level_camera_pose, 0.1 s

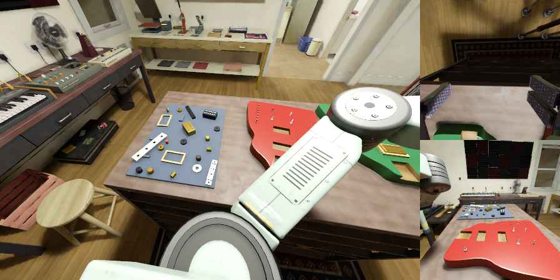R 565 339 1, 0 100 0, -99 0 14, 120. Base. Head 8 48. Camera 466, 0 74 67, 100 0 0
R641585250500600500401500514120 B500500500 E500500

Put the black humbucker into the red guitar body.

R640585251500600500401500513120
